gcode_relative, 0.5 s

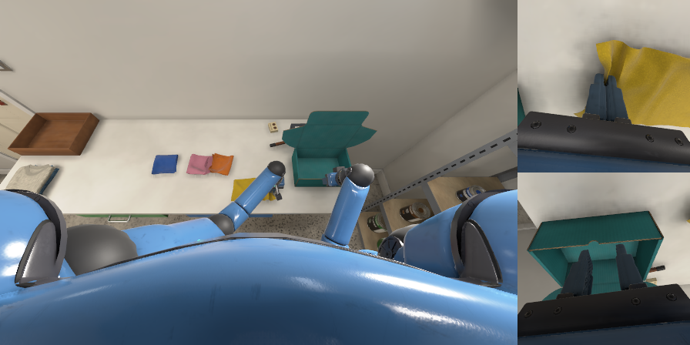R 407 -312 180, 35 1 -94, -8 100 -2, 35. L 427 -72 21, 0 0 -100, 1 100 0, 4. Base. Head 0 63. Camera 94 0 872, 46 0 -89, 0 -100 0

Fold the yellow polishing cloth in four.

T1 G91 G1 X0.0 Y0.0 Z0.0 A0.0 B0.0 C0.0 S35.4
T2 G91 G1 X0.2 Y13.4 Z26.8 A-5.4 B-0.1 C0.0 S5.6
